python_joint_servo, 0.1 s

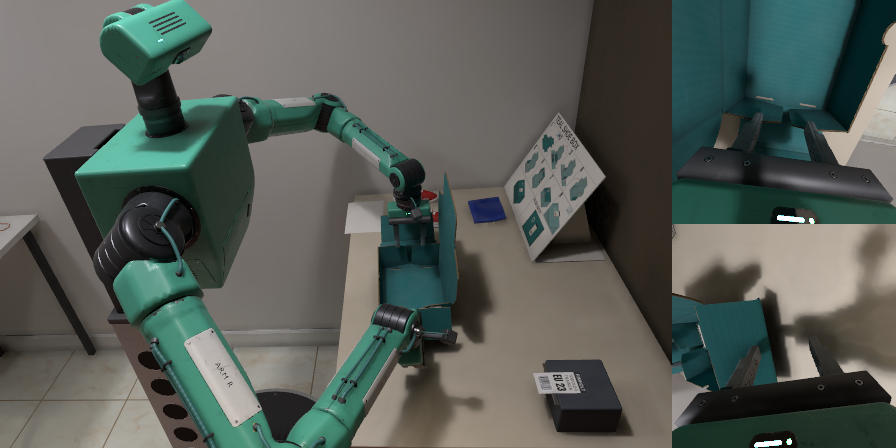R joints 44 40 -74 110 51 -54 69, 506 -58 65, 23 50 -84, 2 -86 -51, 67. L joints 56 59 -79 112 68 -78 -36, 493 305 93, 0 -2 -100, -100 -3 0, 59. Torso joints 719. Base. Camera 497 -858 940, -15 82 -55, 99 9 -12
right.servo_j([0.762, 0.699, -1.298, 1.927, 0.897, -0.938, 1.203])
right.gripper.move(0.067)
left.servo_j([0.974, 1.038, -1.371, 1.946, 1.182, -1.368, -0.626])
left.gripper.move(0.059)
torso.move(0.719)
base.move(0.000, 0.000, 0.000)

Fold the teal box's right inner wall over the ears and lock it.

right.servo_j([0.785, 0.630, -1.298, 1.933, 0.868, -1.002, 1.263])
right.gripper.move(0.086)
left.servo_j([0.965, 1.036, -1.376, 1.940, 1.176, -1.357, -0.627])
